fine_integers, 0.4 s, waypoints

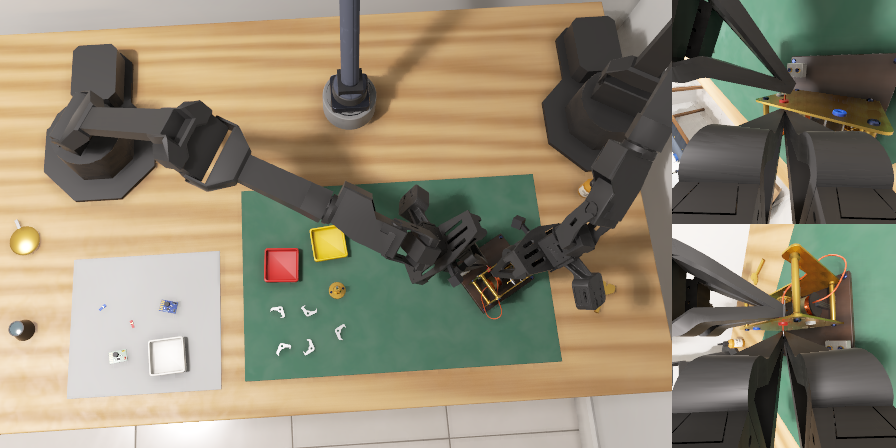R 330 196 77, 7 78 -63, 37 -60 -71, 0. L 356 220 84, 23 -52 -82, -39 73 -57, 0. Camera 530 -54 1071, -27 1 -96, 6 100 0
33013,19588,7743,-22274,-3869,-2746,0,35611,21959,8400,-6857,28247,-8889,0

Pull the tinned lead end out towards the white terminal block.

32988,19611,7758,-22123,-3898,-2808,31,35620,21934,8404,-6838,28406,-8882,2200
